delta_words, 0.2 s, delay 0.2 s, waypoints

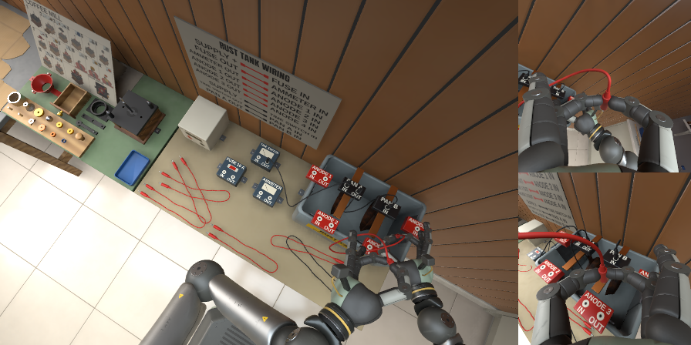R 373 871 63, -10 43 90, 99 -1 11, 5, tips 0 -14 128, 23 78 145, 0 9 130, -23 78 145. L 250 621 -5, 75 22 62, 56 -70 -44, 6, tips 0 14 128, 23 -88 141, 0 -10 131, -23 -78 145. Base. Camera 1969, -1 96 27, 100 1 0

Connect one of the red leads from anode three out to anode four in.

R right 90 down 10 away 20 close 5t500511494i500500500m500481486r500501500 L down 1 away 1 tipright 1 close 6t500495499i500500499m500511494r500500500 B500500500
